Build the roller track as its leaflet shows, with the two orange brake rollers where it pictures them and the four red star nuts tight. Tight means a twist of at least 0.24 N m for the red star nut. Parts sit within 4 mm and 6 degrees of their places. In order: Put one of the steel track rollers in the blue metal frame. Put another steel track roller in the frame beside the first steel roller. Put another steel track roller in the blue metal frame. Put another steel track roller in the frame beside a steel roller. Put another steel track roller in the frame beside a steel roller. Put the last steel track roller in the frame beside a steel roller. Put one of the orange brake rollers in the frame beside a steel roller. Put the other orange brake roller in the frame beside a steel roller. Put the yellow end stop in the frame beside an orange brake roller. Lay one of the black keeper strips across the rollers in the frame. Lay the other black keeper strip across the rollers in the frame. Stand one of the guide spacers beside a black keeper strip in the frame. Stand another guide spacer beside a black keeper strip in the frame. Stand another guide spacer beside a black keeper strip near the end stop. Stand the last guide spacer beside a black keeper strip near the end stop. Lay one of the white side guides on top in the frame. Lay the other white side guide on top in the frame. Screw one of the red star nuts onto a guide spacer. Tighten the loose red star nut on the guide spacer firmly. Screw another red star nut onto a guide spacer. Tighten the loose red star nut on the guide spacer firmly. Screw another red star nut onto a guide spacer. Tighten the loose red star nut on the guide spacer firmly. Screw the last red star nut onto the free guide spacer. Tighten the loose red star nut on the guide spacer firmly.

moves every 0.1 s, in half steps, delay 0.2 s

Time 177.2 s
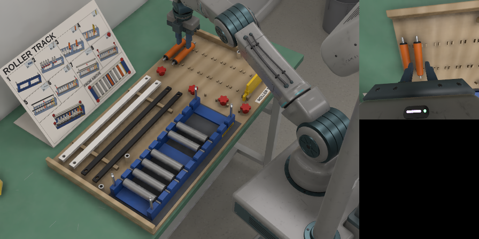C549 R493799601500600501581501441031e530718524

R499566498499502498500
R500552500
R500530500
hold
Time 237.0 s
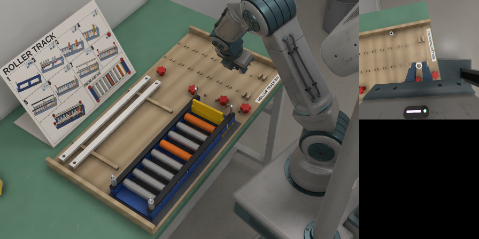C549 R539782546528590533575501434015e542665470

R468476400
R471478406
R479492428
R490506452
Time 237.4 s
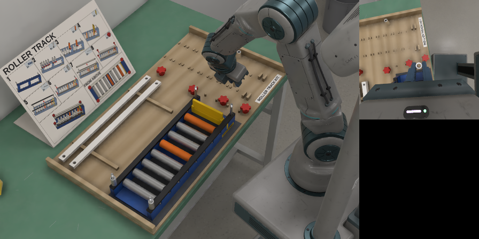C549 R533776526528590533575501434015e550659458

R496512478
hold
hold
hold
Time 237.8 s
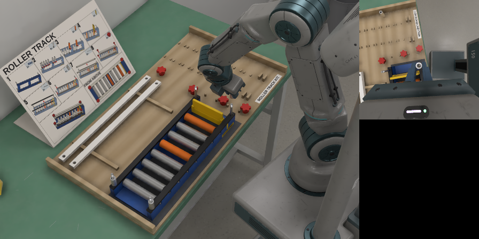C549 R530776515529590533575501433015e554658454

hold
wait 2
R500518500
R500534500
R499540498
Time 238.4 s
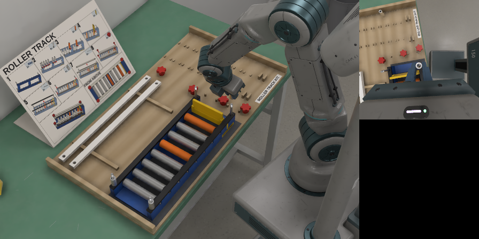C549 R530777515528590533575501434015e554658454

R500532500
R500528500
R500532500
R500542500
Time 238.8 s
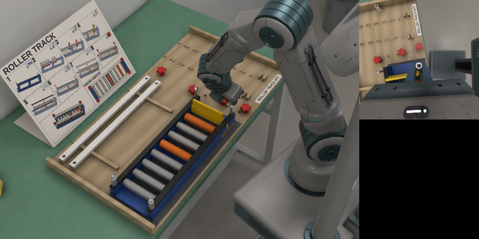C549 R530784515529590533575500434015e546660454

R500552500
R500548500
R500536500
R502518499
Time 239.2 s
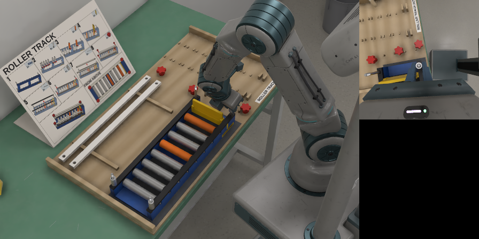C549 R530791515529590533575500434015e538665455

R500508500
hold
R500500500
hold
R500500500500500500515
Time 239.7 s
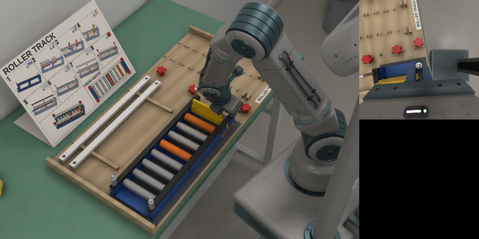C549 R530796515528590533575501434015e532668456

R500500500500500500511
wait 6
R495484494
R486456485
R480432490498502501500
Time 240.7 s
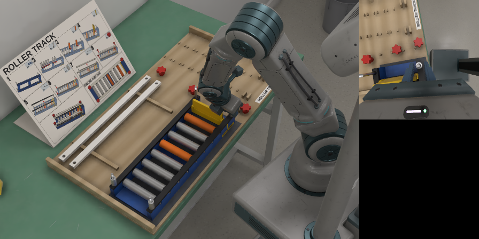C549 R530796515528590533575501434026e532668456

R484424512496504505500
R494444548493506508500
R508476582491508512500
R518504605490510513500
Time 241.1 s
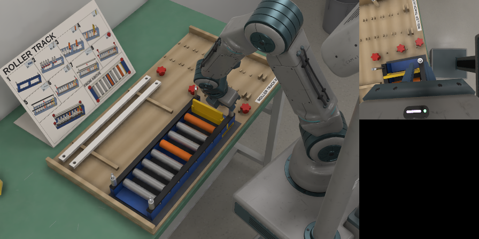C549 R526785514527591531574501433026e544662454

R523516614490510513500
R523518614490508513500
R524518613490508513500
R524518613491508515500
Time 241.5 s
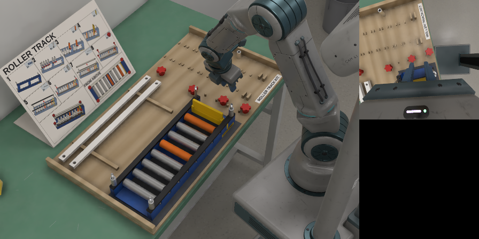C549 R529783533522595524570502428026e544663466

R524518613491510515500
R523518611490510513500
R521518612488510514500
R521518612488508514500
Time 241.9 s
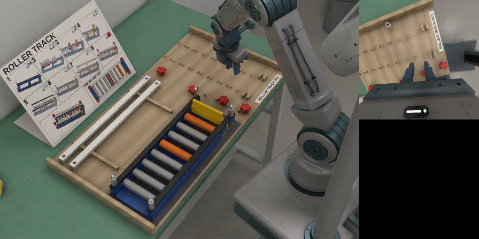C549 R535787555514598516565503424026e544669485

R524518613490508513500
R523524608489510511500
R521534602490510510500
R517542583492508509500
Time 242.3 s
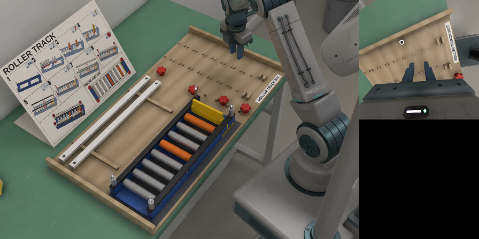C549 R539790578506600507560502420026e548678505

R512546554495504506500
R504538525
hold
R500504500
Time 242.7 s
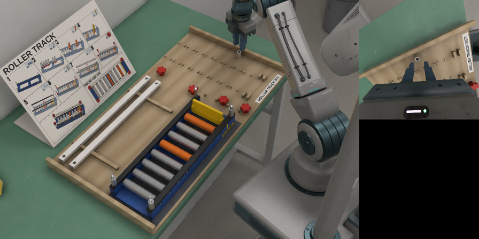C549 R543798594501600500555500416026e551692520

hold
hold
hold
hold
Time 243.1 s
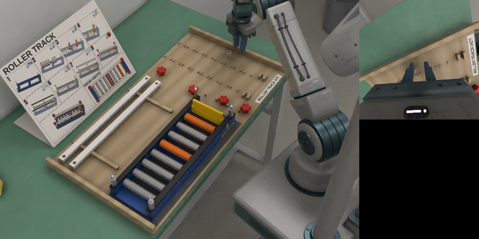C549 R544800595500600501555500417026e551694522

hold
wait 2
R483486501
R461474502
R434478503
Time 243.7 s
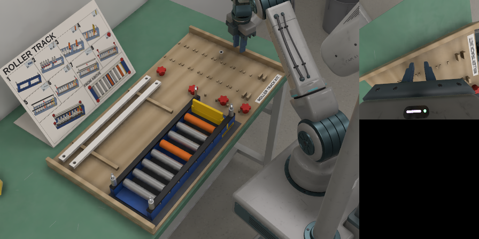C549 R543800595500600501555501417026e551694522

R426498502
R438516502
R463522501
R484518499
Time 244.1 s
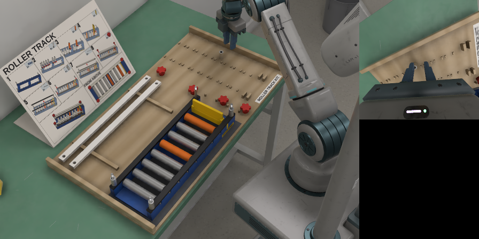C549 R533797596500600501555501417026e546695520

hold
hold
hold
hold
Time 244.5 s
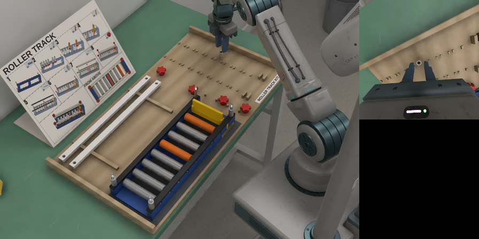C549 R528801596500600501555500417026e544698521

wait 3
R498516501
R497532500
R497542500
R500536500
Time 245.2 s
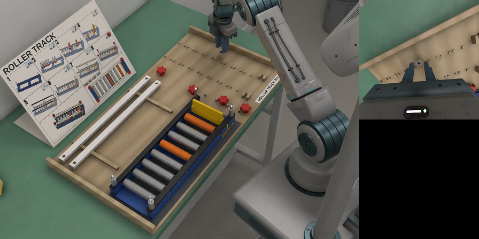C549 R528802596500600501555501417026e544699521

R500522500
hold
hold
R500498500500500500474
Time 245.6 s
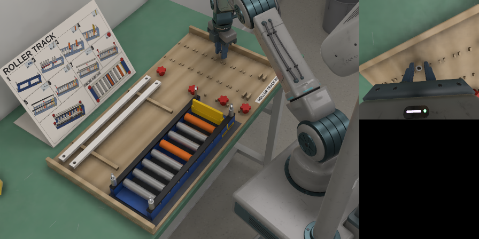C549 R527809596500600501555500417026e543702523

hold
hold
hold
hold
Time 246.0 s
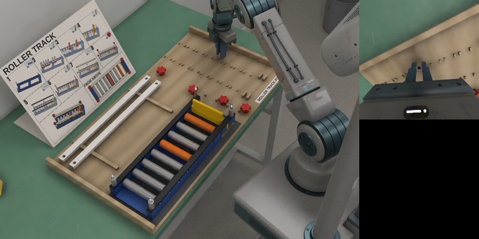C549 R527808596500600501555500417015e543702523

hold
R495478484
R487456467
R476442440
R470446422
R465450413
R465450409
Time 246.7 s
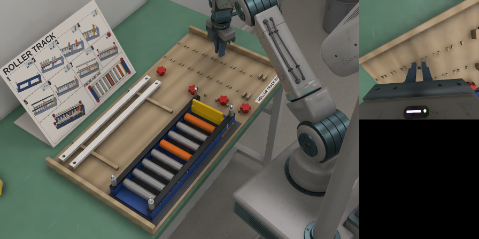C549 R526803592500600501555501417015e542695518

R465452409
R465454409
R466454410
R466452410
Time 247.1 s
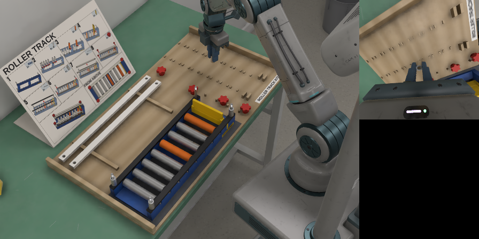C549 R518792572500600501555501416015e540682504

R463452410
R463452410
R464456411
R467462415
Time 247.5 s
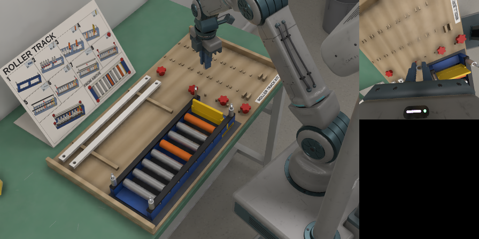C549 R510782554500600501555501416015e541672490

R475482431
R483500455
R491506479
hold
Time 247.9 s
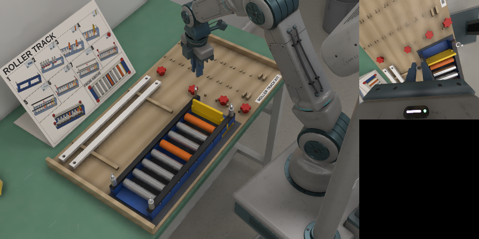C549 R504775538500600501555501417015e544666478

hold
hold
R500502500
hold
hold
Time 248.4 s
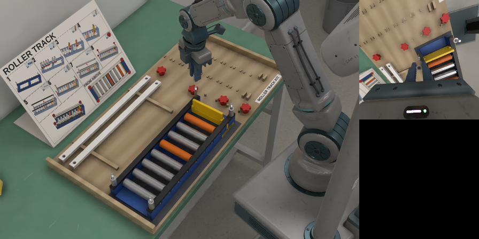C549 R502776535500600501555501416015e544666477

hold
R500516500
R500534500
R500540500e489512519
R500532500
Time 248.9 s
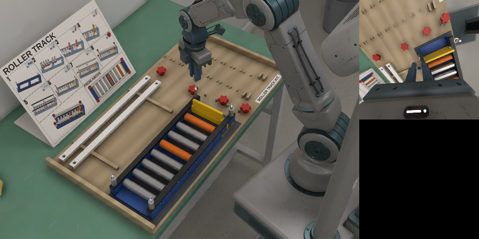C549 R502777535500600501555501416015e543666477

R503528500
R500532500
R500544500
R500552500
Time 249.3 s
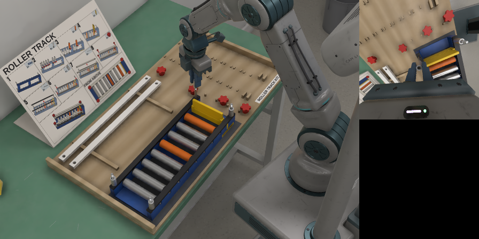C549 R502784535500600500555500416015e541668480

R502548499
R500536500
R500520500
hold
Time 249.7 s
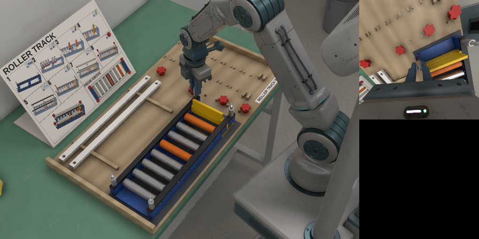C549 R502794535500600500555500416015e537672484

hold
R500500500500500500515
R500500500500500500511
hold
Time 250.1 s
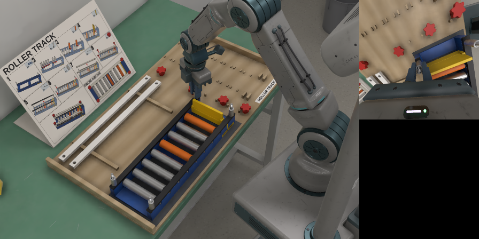C549 R502796535500600501555501416015e536673485

hold
R500494500
R500466500
R496436498
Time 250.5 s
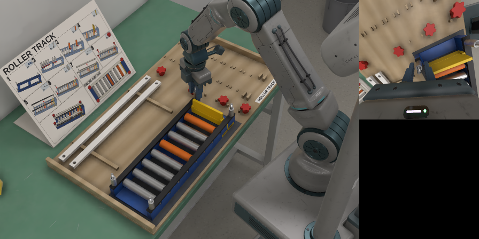C549 R502796535500600501555501416026e536673485

R473428485500496500500
R445444472500494500504
R417478458500490500500
R402504449500488500500
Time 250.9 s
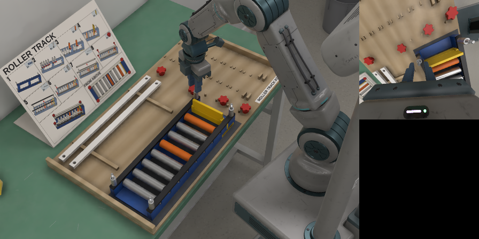C549 R501786534499600501556501417026e539669480

R397518446499486498500
R394518445500488500500
R394520445500488500500
R397520446500488500500
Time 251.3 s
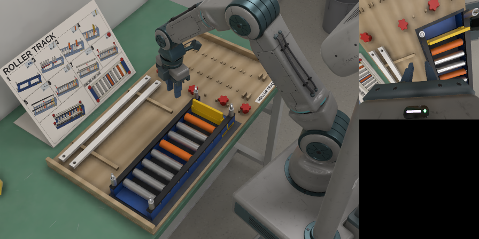C549 R485784526500600501561501421030e532672476

R396520447500486500500
R396518447500486503500
R394518445500486503500
R397520446500488500500
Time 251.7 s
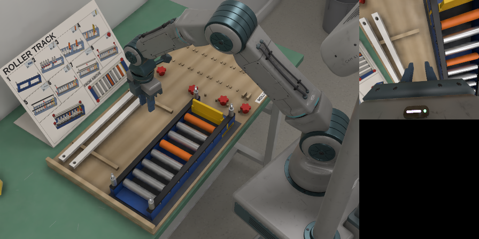C549 R461788514501600501568500427030e521680473

R396520447500488500500
R396520447501486502500
R398520447500486503500
R405524449498488501500
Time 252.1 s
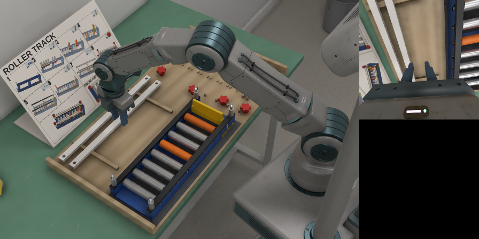C549 R440792504500600500575500434030e509691469

R425530462500492500500
R452534477501494502500
R479522489
hold
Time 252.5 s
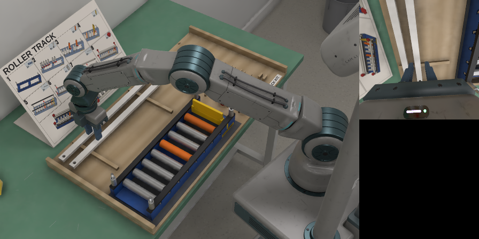C549 R423796495500600500580500440030e499707467

hold
hold
hold
hold
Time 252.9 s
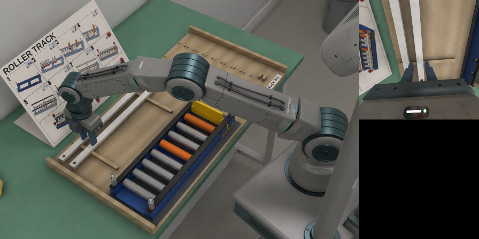C549 R419800493499600501581501441030e497710466

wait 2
R516500521
R533500545
R550500568
R557500577
R560504580
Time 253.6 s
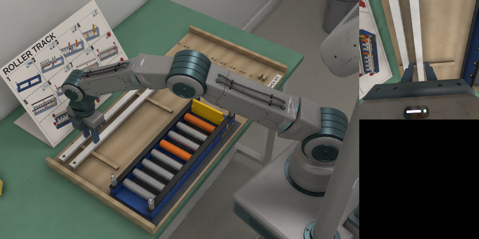C549 R421800496499600501581501441030e498708468

R560510580
R551526566
R538538549
R520544525
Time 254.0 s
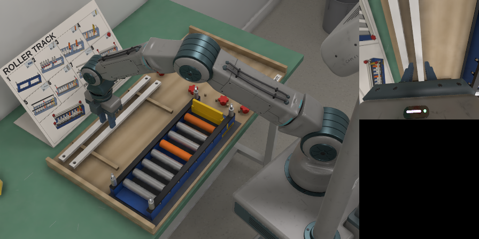C549 R433801512499600501581501441030e503702476

R506540511
R500524500
hold
hold
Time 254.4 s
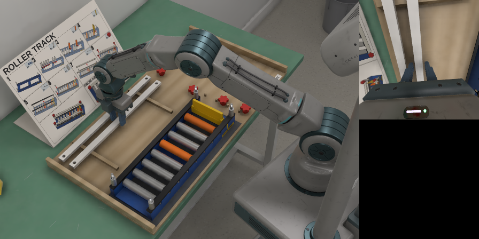C549 R438808518499600501581501441030e504705480

R501498502
hold
hold
R500500500500500500470
hold
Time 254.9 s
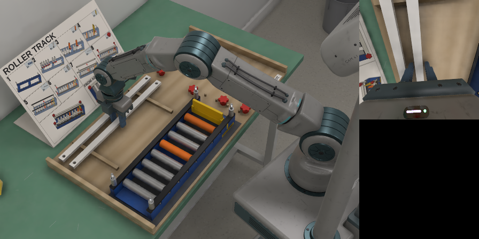C549 R438810519499600501581501441030e503705480

hold
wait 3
R502470499
R506438495
R521412484
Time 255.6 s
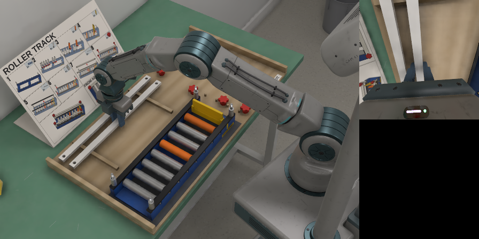C549 R438810518499600501581501441019e503705480

R542412470
R561424455
R577440446
R585458439
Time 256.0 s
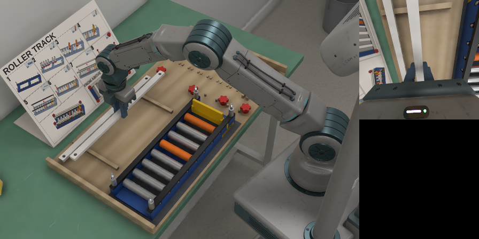C549 R444794514499600501581502441019e509694477

R588470437
R591480435500500500500
R591484435
R591488435
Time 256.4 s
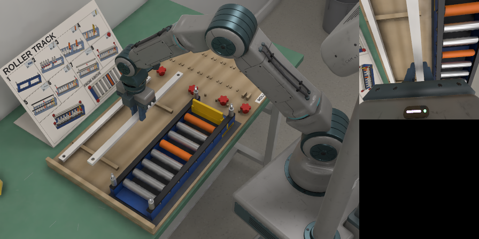C549 R458786504499600501581502441019e522678468

R591490435
R591490435
R591490435500500500500
R589492436
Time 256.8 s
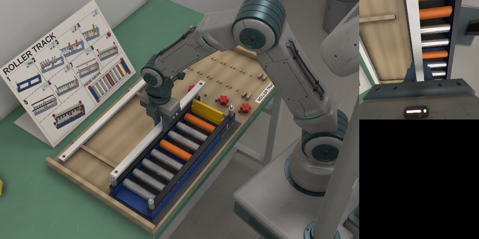C549 R476784491498600501581502441019e535666461

R585498439
R566508454500500500500
R542518470
R521516484
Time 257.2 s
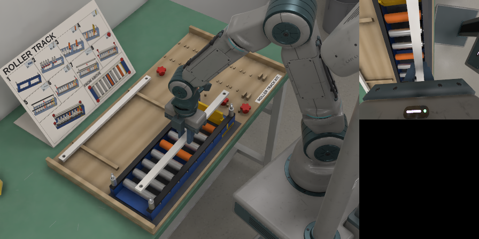C549 R494783477498600501581503441019e550659455

hold
hold
hold
hold
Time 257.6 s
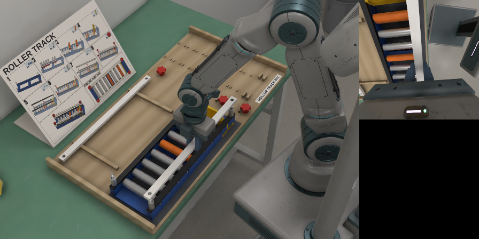C549 R499785473498600501581503441019e552658454

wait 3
R500506500499500498500
R500514500498500497500
R500522500
R500524500
R500528500
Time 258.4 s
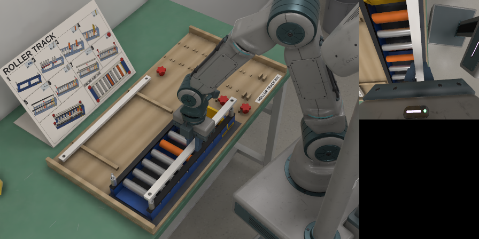C549 R499787473499600500581501441019e551659454

R500530500
R501520502
R501508502
hold
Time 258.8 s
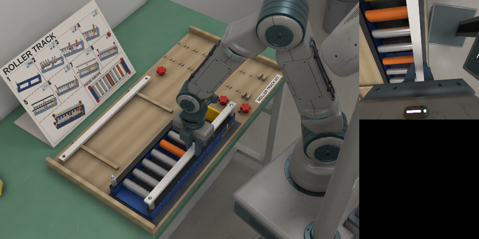C549 R499792473499600500581501441019e545661455

hold
R500500500500500500514
R500500500500500500511
hold
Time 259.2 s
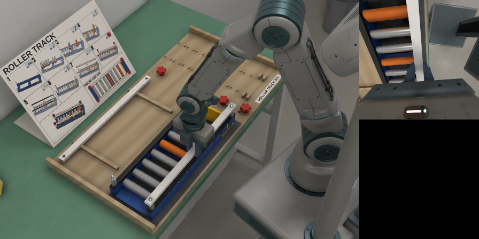C549 R499793473499600500581501441019e545661456

hold
R500496500
R498470501
R490446503
R456450512
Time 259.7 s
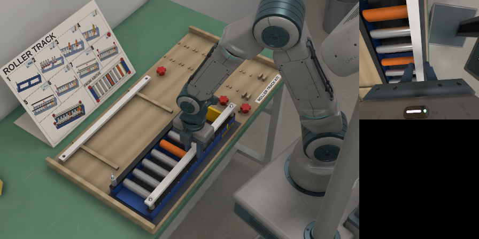C549 R499793473499600500581501441030e545661455

R418478521
R394504529
R389512530e419542520
R394514529500500500500e420546521
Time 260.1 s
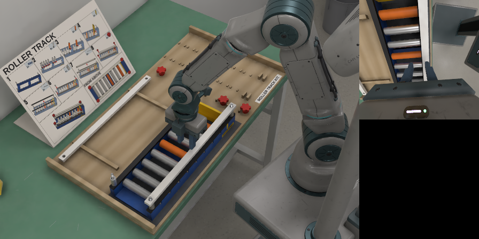C549 R494785475499600500581501441030e546661455

R392516531e422550520
R391518529e425554518
R392516531
R394516529
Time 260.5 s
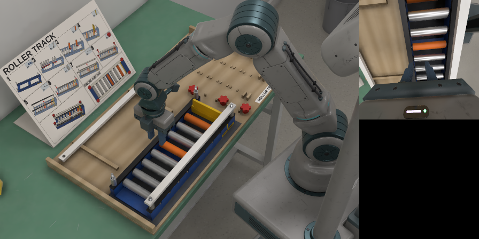C549 R472787481500600500581500441030e530670459

R392516531
R391516529
R392516531
R394516529
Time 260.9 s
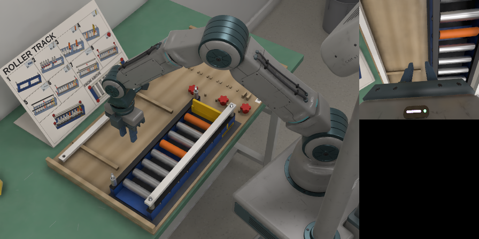C549 R448791488500600500581500441030e516682463

R394516529
R395518528
R402520528
R425526520
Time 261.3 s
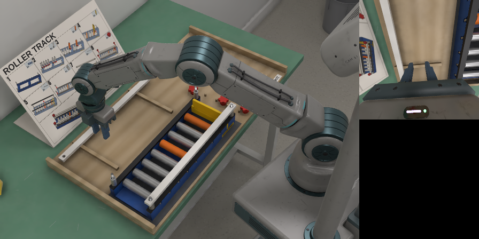C549 R427794494500600500581500441030e502700467

R450530514
R475522507
hold
hold
